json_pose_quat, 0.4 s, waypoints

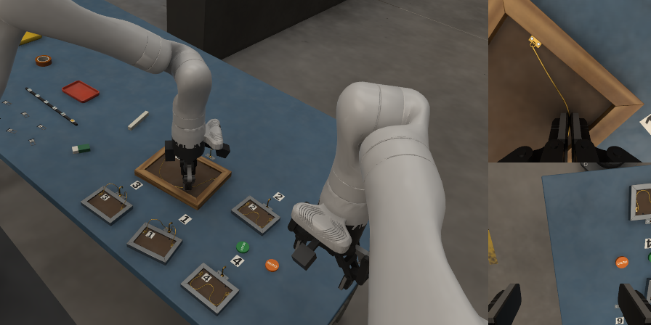R 456 -296 210, 0 0 -100, 0 100 0, 85. L 527 122 37, 0 0 -100, -60 -80 0, 3. Camera 22 -445 807, 58 46 -67, 69 -72 11
{"right": {"position": [0.456, -0.296, 0.210], "rotation": [0.001, 0.000, 1.000, 0.000], "gripper": 0.085}, "left": {"position": [0.527, 0.122, 0.037], "rotation": [0.001, 0.948, -0.319, 0.001], "gripper": 0.003}}

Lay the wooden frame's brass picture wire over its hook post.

{"left": {"position": [0.527, 0.122, 0.033], "rotation": [0.002, 0.948, -0.319, 0.000], "gripper": 0.000}}
